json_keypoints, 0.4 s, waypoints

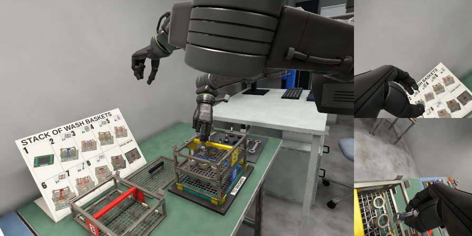R 422 169 212, 18 10 -98, -50 87 0, 6, tips 12 31 104, 20 49 105, 5 50 105, -8 36 47, -19 35 43. L 560 280 431, 37 0 -93, -93 0 -37, 26, tips 12 -20 105, 20 -59 105, 5 -58 105, -9 -34 56, -18 -33 50. Base. Camera 97 729 502, 58 -75 -31, -80 -59 -8
{"right": {"points": [400.8, 156.3, 329.7, 428.8, 157.4, 212.3, 415.9, 179.8, 212.3], "thumb": [11.6, 30.8, 104.3], "index": [20.0, 48.7, 105.0], "middle": [5.1, 49.9, 104.8], "ring": [-8.4, 35.6, 47.2], "little": [-18.5, 35.2, 42.7]}, "left": {"points": [515.3, 279.7, 542.9, 538.5, 280.0, 422.9, 581.1, 279.8, 440.0], "thumb": [12.4, -20.1, 104.5], "index": [19.9, -59.0, 105.3], "middle": [5.4, -58.2, 105.2], "ring": [-8.6, -34.0, 56.2], "little": [-17.7, -32.6, 50.1]}, "base": [0.0, 0.0, 0.000]}

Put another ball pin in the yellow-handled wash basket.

{"right": {"points": [400.5, 156.0, 294.9, 427.4, 159.9, 177.6, 417.4, 177.2, 177.6], "thumb": [12.5, 39.6, 101.4], "index": [19.0, 44.1, 103.3], "middle": [5.0, 46.0, 103.1], "ring": [-8.4, 35.8, 47.1], "little": [-18.2, 35.2, 42.6]}, "left": {"points": [515.3, 279.6, 542.8, 538.6, 280.0, 422.9, 581.1, 279.7, 439.9], "thumb": [12.6, -20.3, 104.9], "index": [20.2, -59.6, 105.4], "middle": [5.4, -58.4, 105.2], "ring": [-8.6, -34.0, 55.9], "little": [-17.5, -32.6, 50.2]}, "base": [0.1, -0.1, 0.000]}
